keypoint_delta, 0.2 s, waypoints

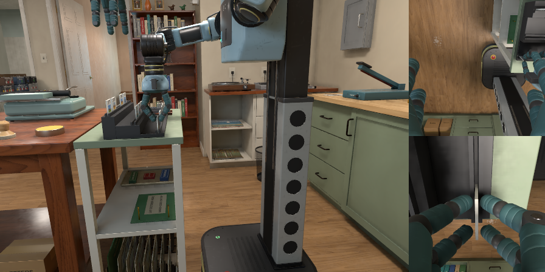R -156 144 861, 0 100 0, 99 0 10, 7, tips 19 -12 131, 19 11 131, -19 12 131, -19 -12 131. L -215 -108 675, 0 100 0, -10 0 99, 112, tips 19 66 131, 19 -66 131, -19 -66 131, -19 66 131. Base. Camera 1005, -1 24 97, 100 2 0

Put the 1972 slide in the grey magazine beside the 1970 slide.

R500502500506499501493499499t500504500i500495500m500496500r500504500 L500500500 B500500500
